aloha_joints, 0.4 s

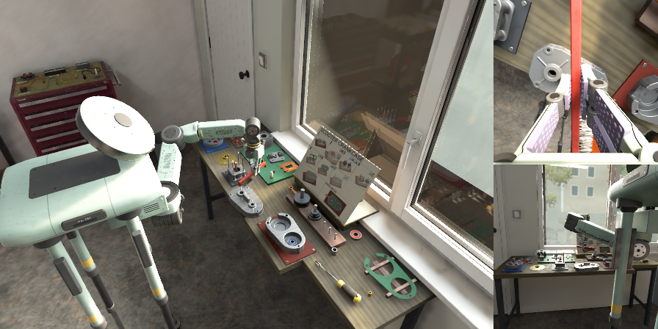R joints -72 110 83 98 70 94 -57, 698 170 176, 0 0 -100, 48 -88 0, 10. Torso joints 592. Base. Camera 127 -1026 1209, 32 73 -60, 90 -44 -4
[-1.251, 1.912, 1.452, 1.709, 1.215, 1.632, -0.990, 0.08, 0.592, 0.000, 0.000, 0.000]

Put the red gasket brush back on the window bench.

[-1.266, 1.952, 1.542, 1.556, 1.192, 1.605, -1.436, 0.00, 0.591, 0.000, 0.000, 0.000]
